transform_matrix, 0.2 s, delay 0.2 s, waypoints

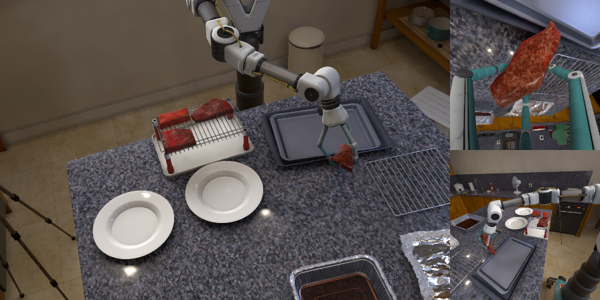R 746 195 80, 42 22 -88, 12 95 29, 58, tips 0 -45 200, 27 16 199, -24 17 200. Base. Camera 1710 -300 1258, -68 6 -73, 16 98 -7
matrix: -0.900 0.119 0.420 0.746 0.226 0.950 0.216 0.195 -0.373 0.289 -0.882 0.080; gripper: 0.058; thumb: 0.000 -0.045 0.200; index: 0.027 0.016 0.199; middle: -0.024 0.017 0.200
base: 0.000 0.000 0.000

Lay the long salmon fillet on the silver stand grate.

matrix: -0.901 0.119 0.417 0.756 0.225 0.950 0.215 0.194 -0.371 0.288 -0.883 0.050; gripper: 0.042; thumb: 0.000 -0.038 0.199; index: 0.024 0.014 0.199; middle: -0.024 0.013 0.199
base: 0.000 0.001 0.000
